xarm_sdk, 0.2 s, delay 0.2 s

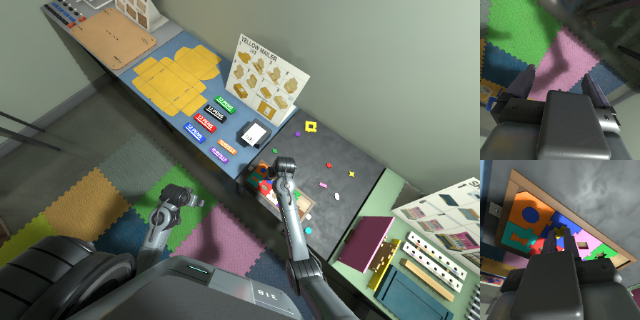R 424 -98 36, 0 0 -100, 34 -94 0, 18. L 200 250 58, 0 0 -100, 0 -100 0, 94. Base. Camera 210 15 834, 30 9 -95, 29 -96 0
right.set_servo_cartesian([423.5, -98.0, 35.6, -180.0, 0.0, 20.0])
right.set_gripper_position(165)
left.set_servo_cartesian([199.5, 250.2, 58.4, -180.0, 0.0, 0.0])
left.set_gripper_position(850)
base.move(0.0, 0.0, 0.0)

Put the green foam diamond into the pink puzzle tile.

right.set_servo_cartesian([463.9, -91.9, 47.5, -180.0, 0.1, 22.0])
right.set_gripper_position(297)
left.set_servo_cartesian([199.8, 250.2, 58.5, -180.0, 0.0, 0.0])
